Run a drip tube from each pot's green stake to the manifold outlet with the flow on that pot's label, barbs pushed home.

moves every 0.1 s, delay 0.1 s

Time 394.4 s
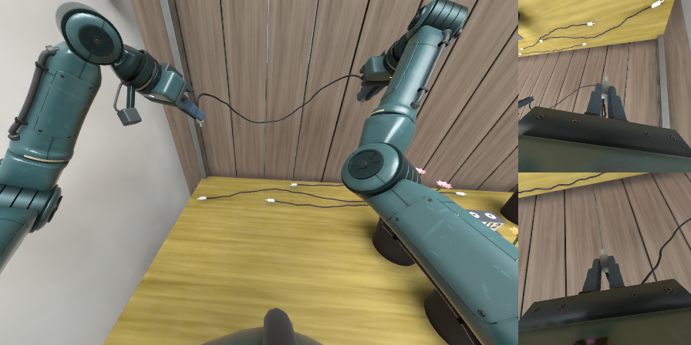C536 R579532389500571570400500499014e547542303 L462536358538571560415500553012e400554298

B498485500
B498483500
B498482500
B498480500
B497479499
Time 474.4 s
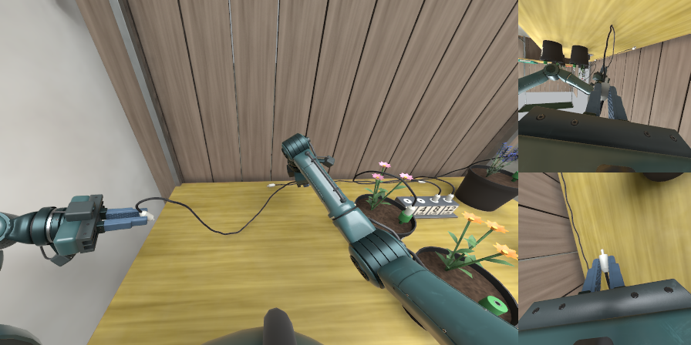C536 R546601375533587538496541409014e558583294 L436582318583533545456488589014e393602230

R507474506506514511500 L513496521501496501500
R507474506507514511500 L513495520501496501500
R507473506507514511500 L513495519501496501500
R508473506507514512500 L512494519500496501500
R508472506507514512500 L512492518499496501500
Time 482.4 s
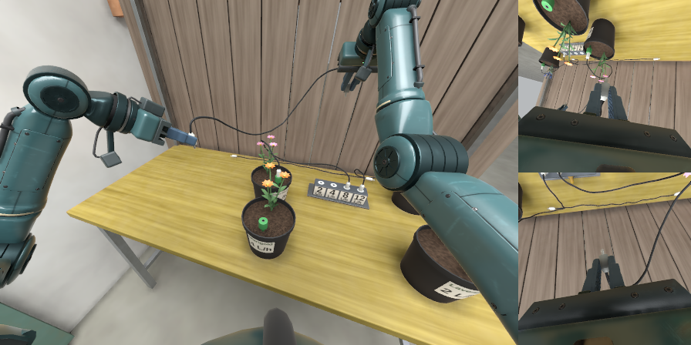C536 R568526394510575566401500516014e559537303 L459548347556560557428500570014e390571283

B498493503
B499496502
hold
hold
hold
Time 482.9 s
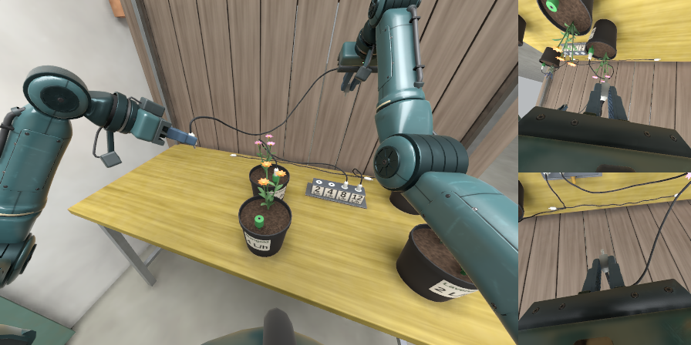C536 R568526394510575566401500515014e559537304 L459548347556560557428500570014e390571284

R506499497 L507499496500501500500
R514499492501501500500 L515498490500502500500
R526498486501503500500 L527497483500503501500
R534498482501504500500 L537498477500505501500
R539501480501505499500 L543498474500506500500
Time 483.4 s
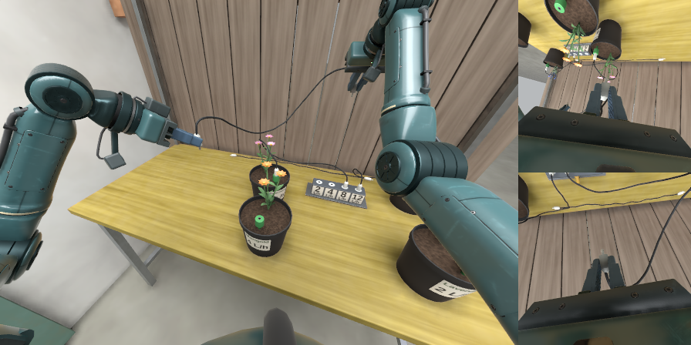C536 R576525390512574566402500518014e563541304 L467547342557560555431499572014e394570288

R540506479502505499500 L545499472499507500500
R536515480502505499500 L544502472499508501500
R531524482502506500500 L542506474500508501500
R522536487501506500500 L536511478499508500500
R513544492501505499500 L528514482499507500500
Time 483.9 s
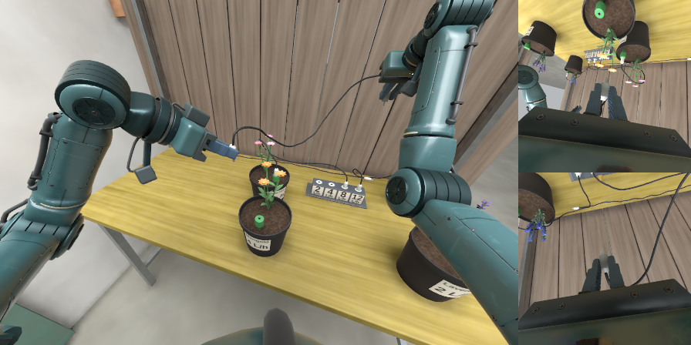C536 R595533380520571568404500528014e571558302 L490548327563561547441499581014e406570297

R503549496502505499500 L520517487500507500500
R497551499502505500500 L514519492500507501500
R491551502501504500500 L509520496499506501500
R488551504501504500500 L506521498499505500500
R486550505501504499500 L504521499500505500500
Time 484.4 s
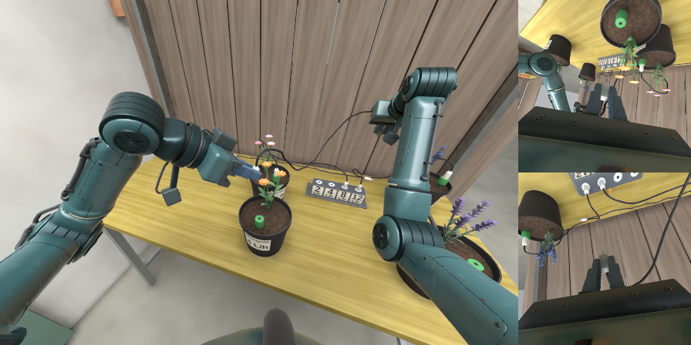C536 R595560378526569567407501536014e567581294 L500558322568563538451500587014e408577296

R485549506501504499500 L503521500500505500500
R484548508502504500500 L502522501500506501500
R483548509502504500500 L501524503500506501500
R481548510502505500500 L501525504500506500500
R480546511502505499500 L500525505499506500500
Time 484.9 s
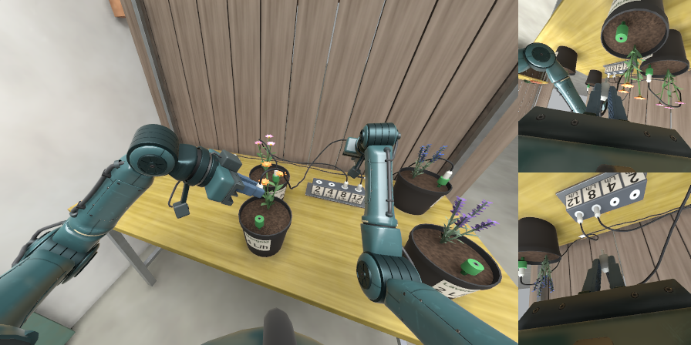C536 R586586382532567567410500543014e560595285 L501570323571563531461500592014e405584290

R479543512502505499500 L500525505499507501500
R481540512502504500500 L500524506500506501500
R485530509501503500500 L500518505500505500500
R490519506501502500500 L500512503500503500500
R495509503
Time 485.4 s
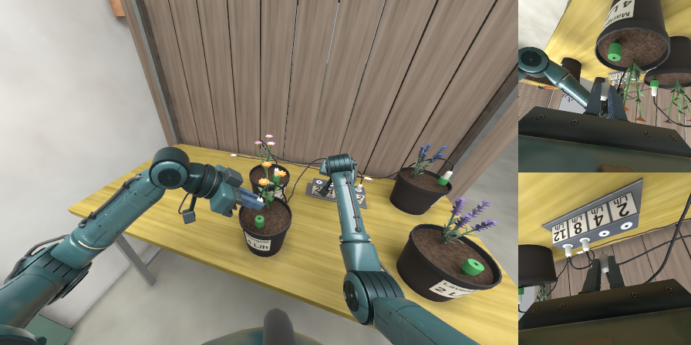C536 R577606388538565566413500550014e554598282 L501582326574564522471500596014e404587285

hold
L500500500
hold
hold
R502506502 L500502501
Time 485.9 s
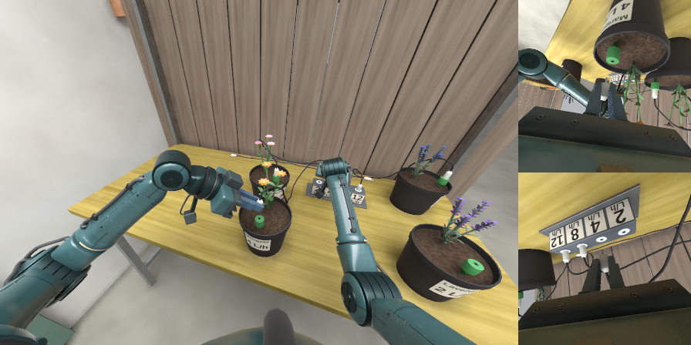C536 R576608388538564566414500550014e554599282 L501583326574564522471500596014e404588285

R503512504 L499505502
R506517507 L499509503
R508517510500500499500 L499511503
R509512513 L500511502
R508505515 L500509501
